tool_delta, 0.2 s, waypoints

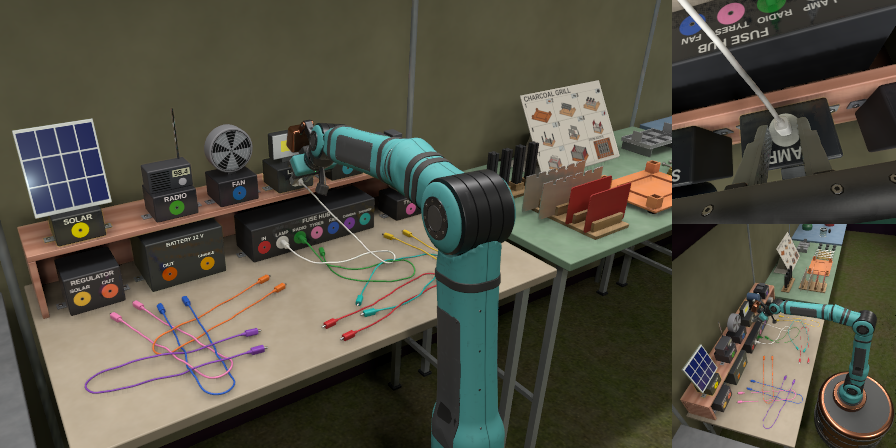R -101 614 1504, -38 67 63, -86 0 -52, 28. Base. Camera 819, 0 45 89, 100 1 0

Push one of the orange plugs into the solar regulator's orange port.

R502501484501500501500
